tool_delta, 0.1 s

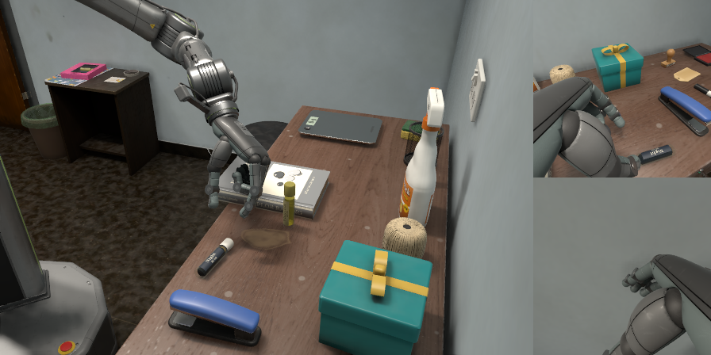R -765 264 196, 78 14 -61, -61 -3 -79, 114, tips 18 -13 147, 25 124 148, 5 125 149, -15 125 145, -33 123 122. L -69 474 671, -24 85 -47, -89 0 46, 29, tips 18 -23 148, 18 -88 149, 8 -52 88, -11 -48 78, -25 -46 70. Camera 574, 0 53 85, 100 0 0

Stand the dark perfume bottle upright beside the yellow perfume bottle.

R500500500500500500500 L500503516501507499501t500500500i500500500m500500500r500500499l500500499
